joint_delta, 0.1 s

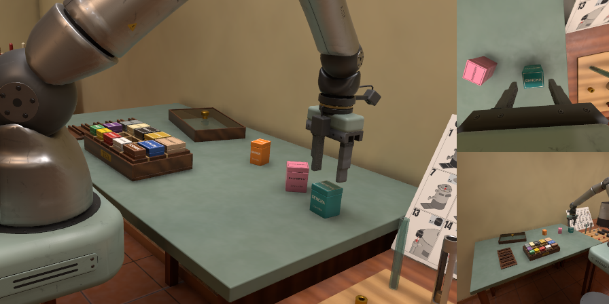R joints 30 45 36 97 -33 49 25, 582 -42 93, 0 0 -100, -8 -100 0, 62. Torso joints 531. Base. Camera -112 -650 411, 56 77 -31, 81 -58 4

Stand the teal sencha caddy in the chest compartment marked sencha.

R498500497502497496503500 B500500500
